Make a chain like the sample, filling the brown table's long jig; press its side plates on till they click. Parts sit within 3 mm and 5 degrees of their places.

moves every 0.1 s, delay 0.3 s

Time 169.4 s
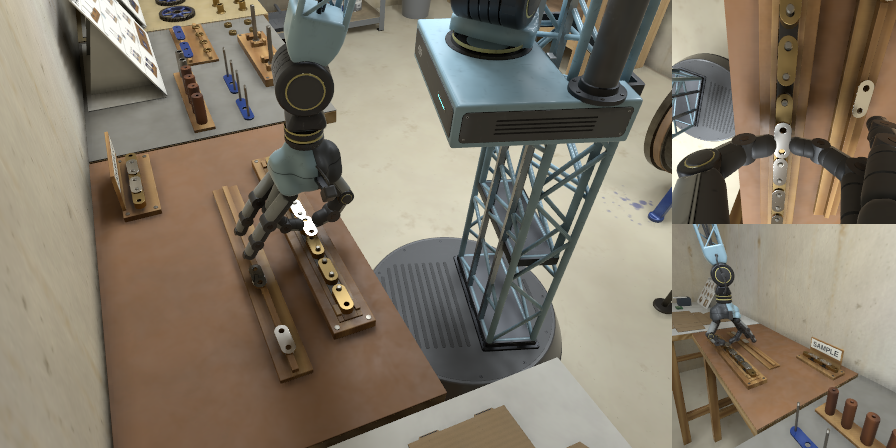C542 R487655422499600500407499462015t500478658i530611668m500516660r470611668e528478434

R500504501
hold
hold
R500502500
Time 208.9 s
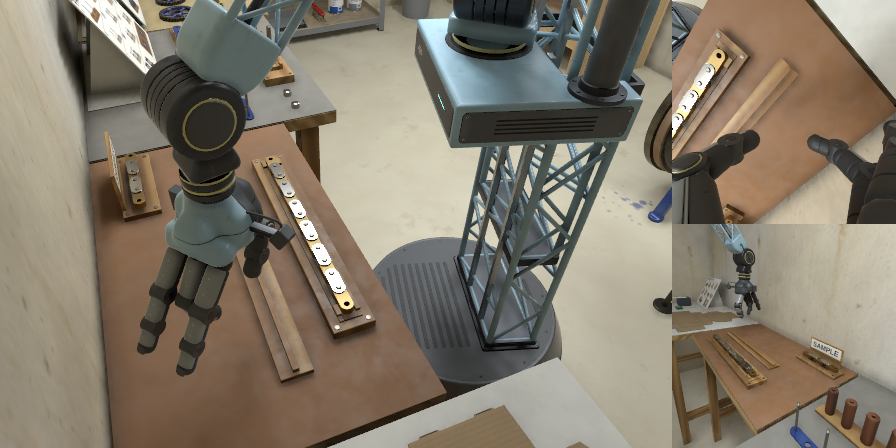C542 R463635367500600501453501412061t500457668i530624657m500541669r470625657e533488417

hold
hold
R500500500
R500500500
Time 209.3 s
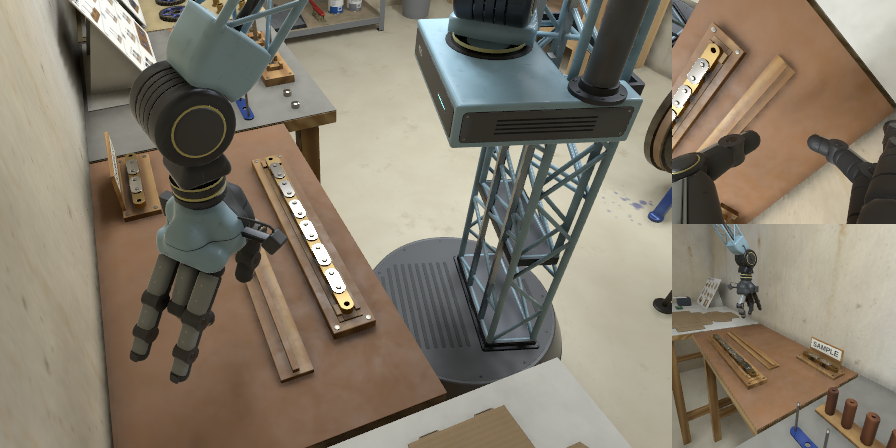C542 R463635367500600501453500412060t500457667i530624657m500541669r470625657e532488417

hold
hold
hold
hold
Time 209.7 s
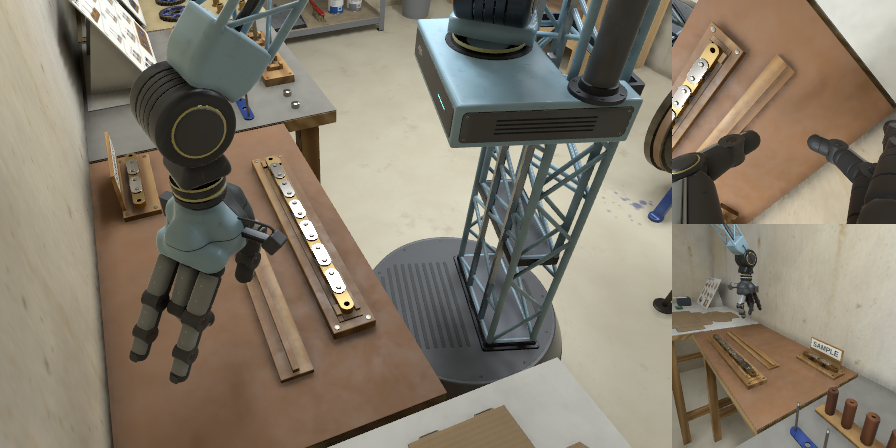C542 R463635367500600500453500412060t500457667i530624657m500541669r470625657e532488417

hold
hold
hold
hold
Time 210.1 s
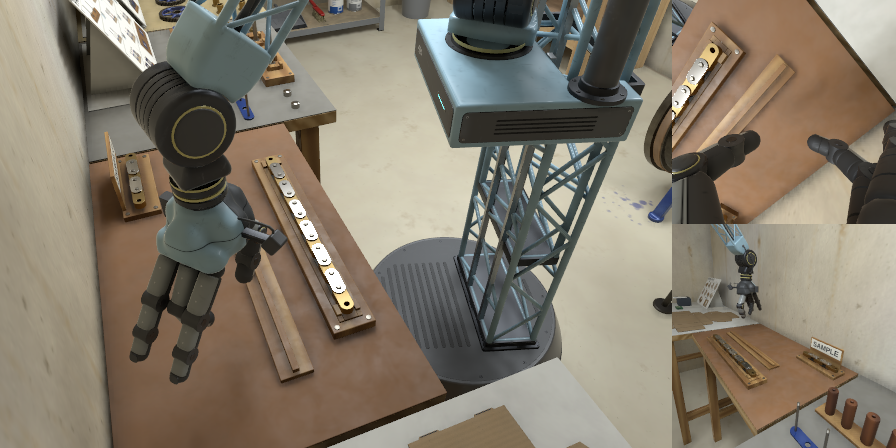C542 R463635367500600500453500412060t500457667i530624657m500541669r470625657e532488417

done
